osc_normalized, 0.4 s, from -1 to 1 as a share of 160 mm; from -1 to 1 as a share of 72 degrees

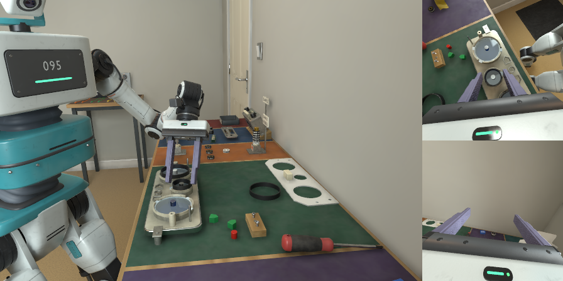R 428 -273 496, 91 41 -7, 42 -90 11, 128. L 387 143 61, 9 -51 -86, -99 -17 0, 61. Base. Camera 737 -504 395, -35 89 -29, 93 36 -3

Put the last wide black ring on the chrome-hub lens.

[0.000, 0.000, 0.000, 0.000, 0.000, 0.000, -1.00, 0.006, 0.002, 0.050, 0.000, 0.000, 0.000, -0.53, 0.000, 0.000, 0.000]
